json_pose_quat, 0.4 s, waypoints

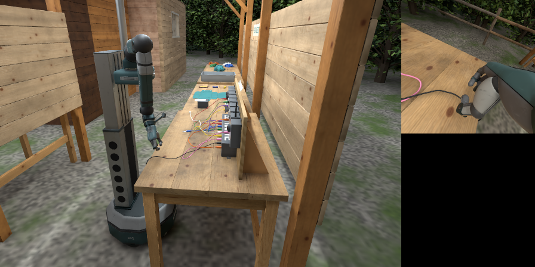R 293 -357 910, 38 6 -92, 1 -100 -6, 15, tips 18 26 106, 17 68 108, 6 44 74. Base. Camera 622 -1512 1509, -8 92 -39, 100 9 1
{"arm": {"position": [0.293, -0.357, 0.910], "rotation": [0.031, -0.981, 0.003, -0.192], "gripper": 0.015, "thumb": [0.018, 0.026, 0.106], "index": [0.017, 0.068, 0.108], "middle": [0.006, 0.044, 0.074]}, "base": [0.000, 0.000, 0.000]}

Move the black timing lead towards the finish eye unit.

{"arm": {"position": [0.250, -0.361, 0.879], "rotation": [0.001, -0.985, 0.010, -0.175], "middle": [0.006, 0.043, 0.074]}}
